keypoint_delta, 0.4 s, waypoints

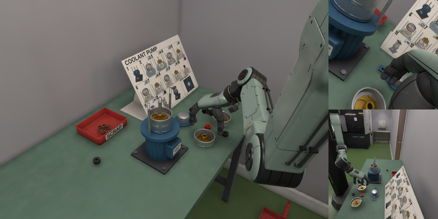R 170 598 736, 0 100 0, -81 0 58, 95, tips 19 -1 149, 30 113 150, 8 114 150, -14 49 80. Camera 678, 1 58 82, 100 -1 0

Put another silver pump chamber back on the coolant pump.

R500553501496499503503499498t500500500i500501500m500500500r500500500
